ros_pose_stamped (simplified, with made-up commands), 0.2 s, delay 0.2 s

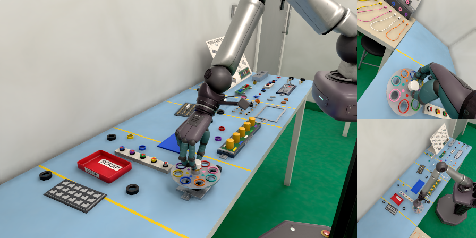R 505 291 88, 0 0 -100, 49 87 0, 20, tips 12 28 124, 25 64 125, 6 62 124, -10 42 56, -22 41 51. Base. Camera 420 962 517, 18 -90 -41, -98 -19 0
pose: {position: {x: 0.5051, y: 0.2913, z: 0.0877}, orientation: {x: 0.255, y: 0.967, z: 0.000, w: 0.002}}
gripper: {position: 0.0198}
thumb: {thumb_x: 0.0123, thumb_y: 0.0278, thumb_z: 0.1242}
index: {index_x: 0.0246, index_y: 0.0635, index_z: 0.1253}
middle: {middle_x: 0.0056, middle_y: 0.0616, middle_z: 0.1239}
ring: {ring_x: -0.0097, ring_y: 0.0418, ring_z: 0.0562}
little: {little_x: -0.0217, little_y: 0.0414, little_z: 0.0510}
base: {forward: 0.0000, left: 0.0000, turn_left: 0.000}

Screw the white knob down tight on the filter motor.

pose: {position: {x: 0.5042, y: 0.2928, z: 0.0890}, orientation: {x: 0.431, y: 0.903, z: 0.000, w: -0.001}}
gripper: {position: 0.0049}
thumb: {thumb_x: 0.0197, thumb_y: 0.0627, thumb_z: 0.1096}
index: {index_x: 0.0211, index_y: 0.0452, index_z: 0.1185}
middle: {middle_x: 0.0054, middle_y: 0.0504, middle_z: 0.1184}
ring: {ring_x: -0.0107, ring_y: 0.0436, ring_z: 0.0554}
little: {little_x: -0.0210, little_y: 0.0406, little_z: 0.0517}
base: {forward: 0.0000, left: 0.0001, turn_left: 0.000}
